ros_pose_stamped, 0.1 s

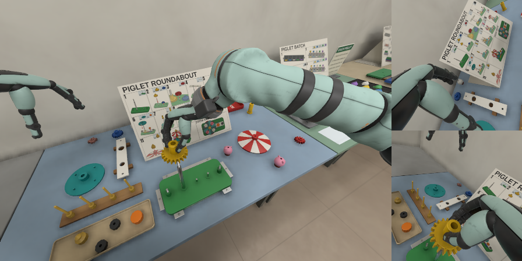R 435 122 225, -38 20 -90, 48 88 -1, 17, tips 13 25 105, 19 54 105, 5 54 106. L 412 358 303, 0 0 -100, -100 0 0, 81, tips 13 10 103, 20 -89 104, 5 -90 105. Base. Head 11 26. Camera 229 19 468, 73 17 -67, 18 -98 -5
right_pose: {position: {x: 0.4353, y: 0.1217, z: 0.2249}, orientation: {x: -0.244, y: -0.945, z: -0.052, w: 0.213}}
right_gripper: {position: 0.0168}
right_thumb: {thumb_x: 0.0130, thumb_y: 0.0245, thumb_z: 0.1045}
right_index: {index_x: 0.0194, index_y: 0.0535, index_z: 0.1054}
right_middle: {middle_x: 0.0053, middle_y: 0.0543, middle_z: 0.1057}
left_pose: {position: {x: 0.4115, y: 0.3577, z: 0.3034}, orientation: {x: 0.707, y: -0.707, z: 0.001, w: 0.001}}
left_gripper: {position: 0.0806}
left_thumb: {thumb_x: 0.0127, thumb_y: 0.0104, thumb_z: 0.1033}
left_index: {index_x: 0.0199, index_y: -0.0890, index_z: 0.1043}
left_middle: {middle_x: 0.0054, middle_y: -0.0895, middle_z: 0.1052}
base: {forward: 0.0000, left: 0.0000, turn_left: 0.000}
head: {pan: 0.189, tilt: 0.457}

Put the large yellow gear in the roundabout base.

right_pose: {position: {x: 0.4351, y: 0.1215, z: 0.2232}, orientation: {x: -0.252, y: -0.945, z: -0.054, w: 0.199}}
right_gripper: {position: 0.0014}
right_thumb: {thumb_x: 0.0140, thumb_y: 0.0339, thumb_z: 0.1022}
right_index: {index_x: 0.0186, index_y: 0.0476, index_z: 0.1032}
right_middle: {middle_x: 0.0051, middle_y: 0.0493, middle_z: 0.1043}
left_pose: {position: {x: 0.4117, y: 0.3579, z: 0.3033}, orientation: {x: 0.707, y: -0.707, z: 0.001, w: 0.001}}
base: {forward: 0.0000, left: 0.0003, turn_left: 0.000}
